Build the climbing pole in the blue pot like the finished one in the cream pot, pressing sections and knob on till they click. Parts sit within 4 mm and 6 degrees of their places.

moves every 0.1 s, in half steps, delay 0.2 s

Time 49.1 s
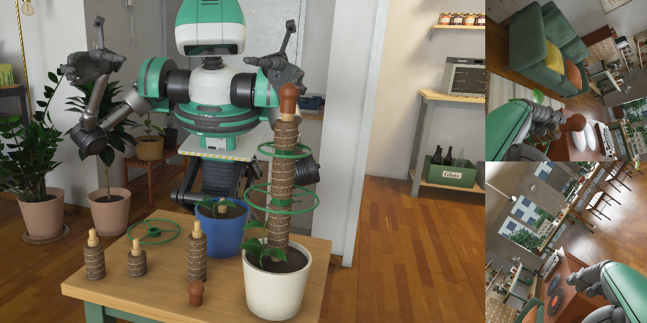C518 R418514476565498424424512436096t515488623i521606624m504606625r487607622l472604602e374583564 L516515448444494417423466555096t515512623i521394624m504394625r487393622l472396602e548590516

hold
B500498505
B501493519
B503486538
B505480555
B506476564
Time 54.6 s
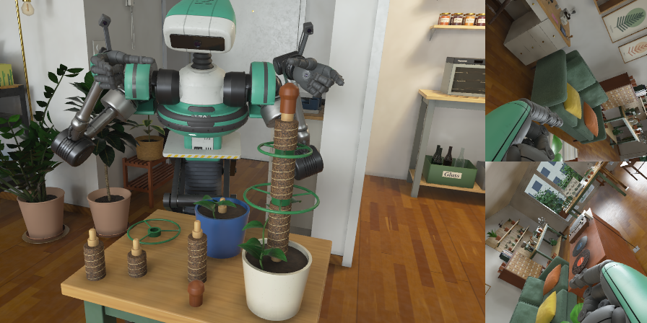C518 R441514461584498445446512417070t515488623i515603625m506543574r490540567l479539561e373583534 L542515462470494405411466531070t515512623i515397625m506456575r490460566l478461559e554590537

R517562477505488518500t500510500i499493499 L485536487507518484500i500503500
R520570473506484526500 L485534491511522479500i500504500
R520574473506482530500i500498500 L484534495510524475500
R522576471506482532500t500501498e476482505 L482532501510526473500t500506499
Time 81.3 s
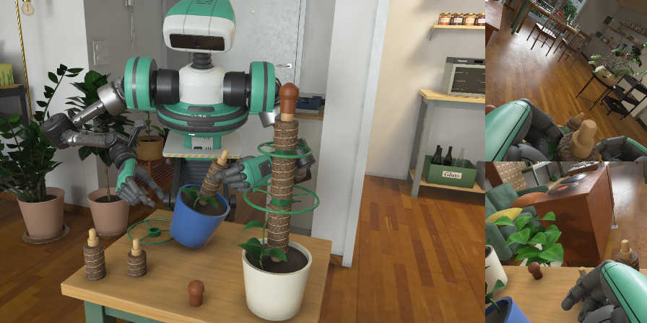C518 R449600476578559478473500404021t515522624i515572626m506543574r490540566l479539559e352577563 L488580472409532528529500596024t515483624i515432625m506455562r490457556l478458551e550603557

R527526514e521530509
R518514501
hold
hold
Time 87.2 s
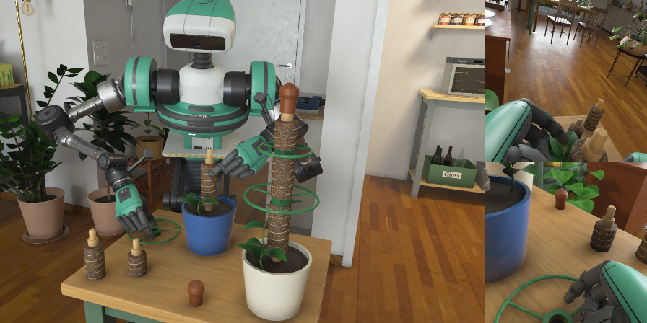C518 R444626486549587508516500401037t515510625i515581626m506543574r490540566l478539560e350571558 L490576472426563522529501596038t514490624i515420626m506456566r490459558l478459553e557596549

Rt500504500i500494500 L599530488497484482500m500501505r500500502l500501503
R500500500t500504500i500494500 L600540490499482480500r500500502
Rt500504500i500494500 L598546492499482480500r500500502
Rt500505500i500494500 L596550492499482480500m500500501l500500501
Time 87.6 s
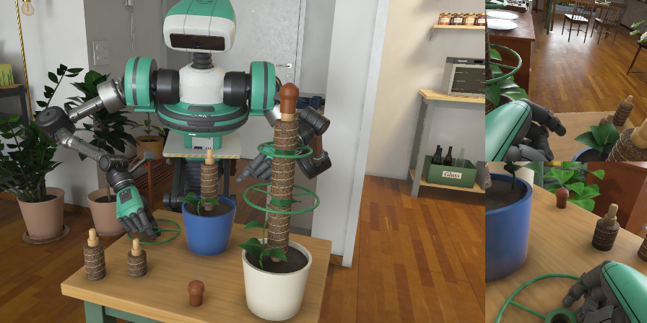C518 R444626486549587508516500401031t515513625i515575626m506543574r490540566l478539560e350571558 L508579469430570514520500598050t515498624i515409626m506456572r490460564l479461557e565593553

Rt499505500i500494500 L594556492499482480500
R500500500500498500500t499505500i500494500 L588562493499482480500
Rt499505500i500494500 L582568491497482480500
Rt499502499i500497499 L565574490497484482500
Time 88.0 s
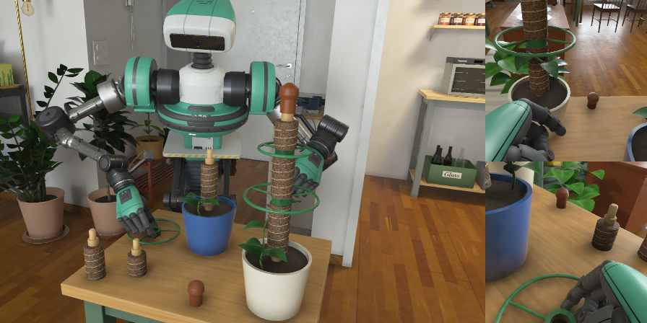C518 R444626486549587508516500401023t516518625i515568626m506543574r490540566l478539560e350571558 L528589467439579505507499600049t515497624i515409626m506457574r490460565l478461559e571592562

Rt500507499i501493498m500500499r500500499l500501499 L546576491499486486500
Rt501512497i502488496m500500497r500500497l501500497 L518564493499490490500
Rt500510498i501490497 L498546496
Rt500512498i501490497m500500497r500500497l501501497 L492524499
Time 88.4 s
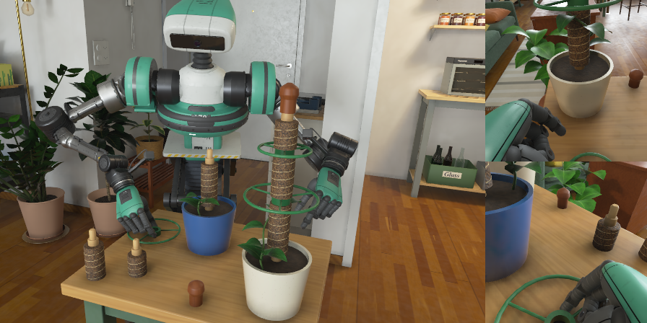C518 R444626486549587509517500401021t515519625i515566626m506543574r490540566l478539560e350571558 L543604464449586498496500600049t515497624i515409626m506457574r490460566l478461559e573592569

Rt500507499i501494499m500500497r500500497l501501497 L496508500
Ri501495499m500500497r500500497
Rm500500497r500500497l500500498
R500496500t500506499m500500497r500501498
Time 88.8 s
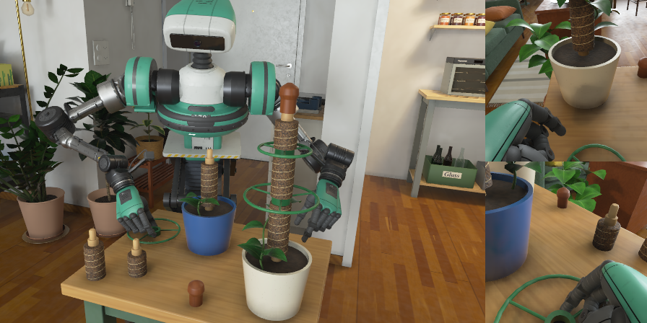C518 R444627486549587509517500401020t516519624i515565625m507544571r490540562l479540556e350571558 L542611464451587496494501600049t515497624i515409626m506457574r490460566l478461559e571594571

R500484500l500501499
R498466500
R492444497500502500500e486466495
R484428495
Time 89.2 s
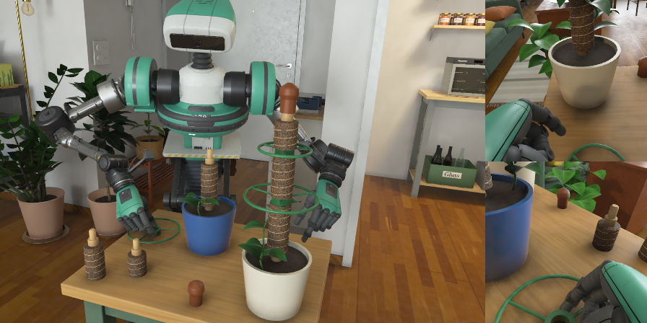C518 R444625486549587509517500401020t516519624i516566626m507544567r490541560l479540554e350571558 L542611464451587496494501600049t515497624i515409626m506457574r490460566l478461559e571594571

R477412489500504500500
R475400488500506500500
R479392483500508500500
R483390483500508500500
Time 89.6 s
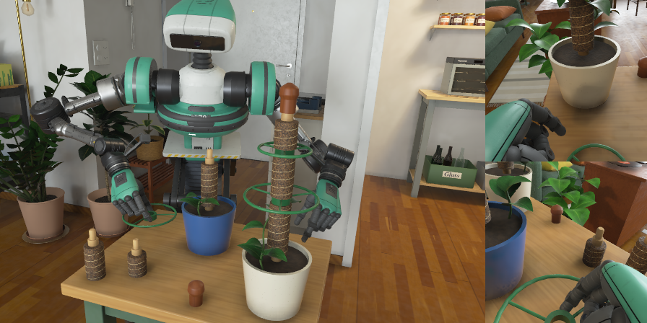C518 R441612485549587508515500401020t516519624i516566626m507544567r491541559l479541553e346563558 L542611464451587496494501600049t515497624i515409626m506457574r490460566l478461559e571594571

R491390483500506500500t500508499i500493498m500501499r499501499
R495392482500506500500t501509499i501491498m500501498r499501498l500500499
R507392482500508500500t501511498i501490497l500501498
R517392481500508500500t501512498i502489497m500501498r500501498
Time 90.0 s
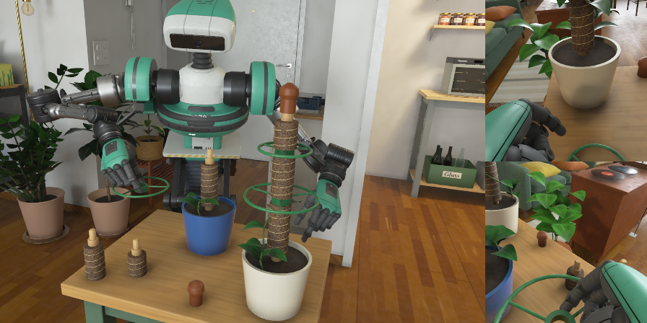C518 R437589481549587505509500400020t516519624i515566625m507544566r490541559l479541553e344555557 L542611464451587496494501600049t515497624i515409626m506457574r490460566l478461559e571594571

R531396482500508500500t501513498i502488497r500501498e535510426
R543400483500508500500t501514498i502488497m500500498l500500499
R557410484500508500500
R571420486500508500500t500513498i501487496
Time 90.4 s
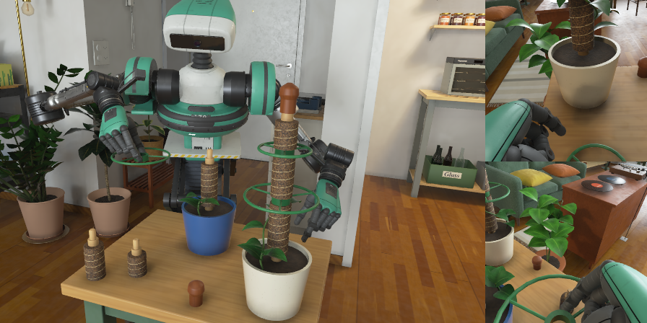C518 R441568477550587502504500400020t516520624i516565625m507545564r490542557l478542552e349556546 L542611464451587496494501600049t515497624i515409626m506457574r490460566l478461559e571594571

R585436487500508500500
R596450490500508500500
R604472496500508500500t501511498i502489497
R606494499500508498500t500507499i501493499e586482438
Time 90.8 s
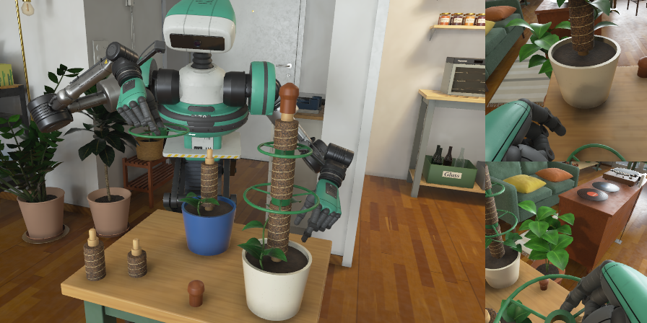C518 R454551474549587499498500400020t516520625i515565625m507545563r490543556l478542551e363555526 L542611464451587496494501600049t515497624i515409626m506457574r490460566l478461559e571594571

R596520502500506498500t500506499i501495499m500500501r500500501l500500501
R578540505498506500500t500507499i501493498m500500502
R548546505t500508498i501491497m500500501
R520540505t500507499i501492498
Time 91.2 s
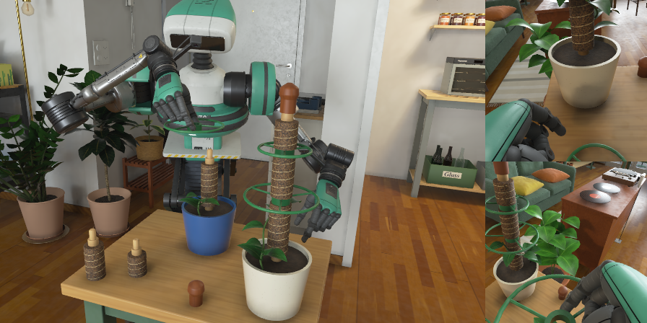C518 R475549473549587497493501400020t516520625i515566626m507545563r490543556l478542551e381552512 L542611464451587497494501600049t515497624i515409626m506457574r490460566l478461559e571594571

R504522502t500506499i501494499m500500501
R500508502r500500501l501499501
Rm500500502
hold
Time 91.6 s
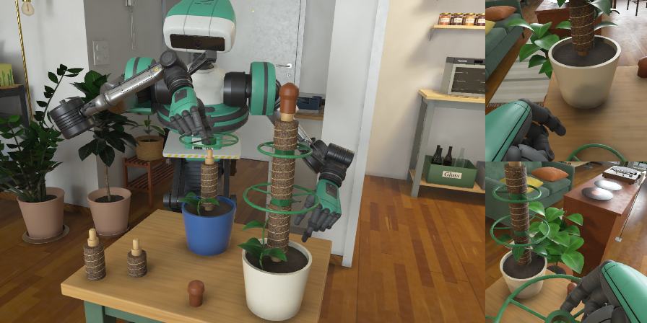C518 R482557474549587496491500400021t516519624i515566625m507545564r490543557l478542552e385556511 L542611464451587496494501600049t515497624i515409626m506457574r490460566l478461559e571594571

R500500500
R500510500
R502522500
R502530500
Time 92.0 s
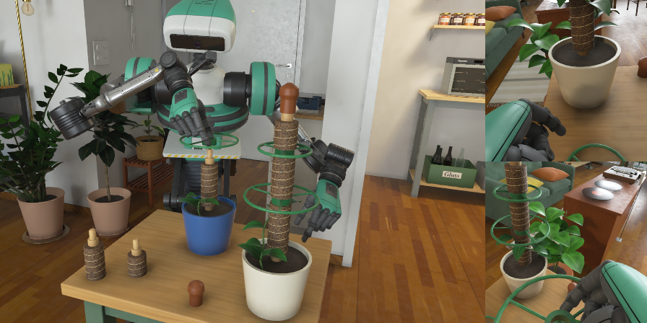C518 R482557474549587496491500400021t516519624i515566626m507544566r490542558l478541553e385556511 L542611464451587496494501600049t515497624i515409626m506457574r490460566l478461559e571594571

R502528500
R500526500
R500522500
R500520500
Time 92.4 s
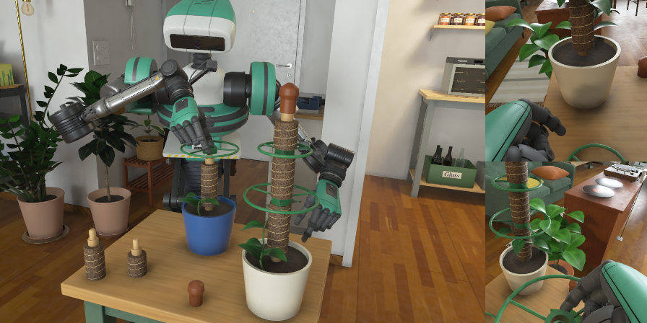C518 R483563474549587496492500400021t516519624i515566626m507544566r490542558l478541553e384559512 L542611464451587496494501600049t515497624i515409626m506457574r490460566l478461559e571594571

R500520500
R500518500
R500516502
R500510502
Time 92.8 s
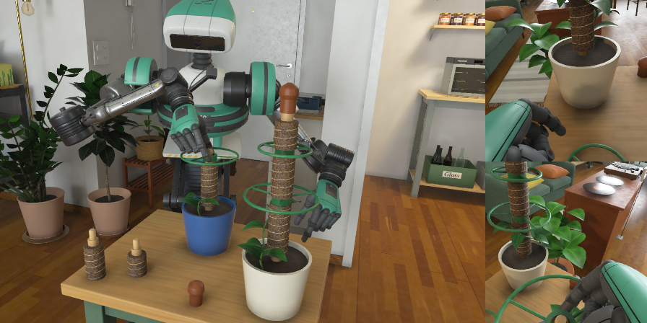C518 R483568474549587496491500400021t516519624i515566626m507544566r490542558l478541553e384561513 L542611464451587496494501600049t515497624i515409626m506457574r490460566l478461559e571594571

hold
R500500500
hold
Rt500504500i501495499
Rt500501500i500498500
Rt500499500i500501500
Rt500499500i500502500
R498498500t500498500i500502500
